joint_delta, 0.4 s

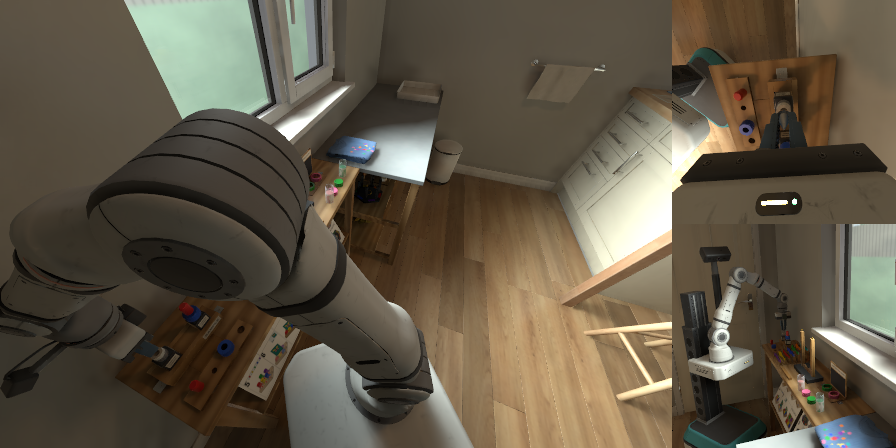R joints -70 21 106 0 53 -72, 234 466 131, 0 0 -100, 62 79 0, 12. Torso joints 372. Base. Camera 0 127 643, 65 -20 -73, -29 -96 0

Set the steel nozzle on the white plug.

R500514513500474500488
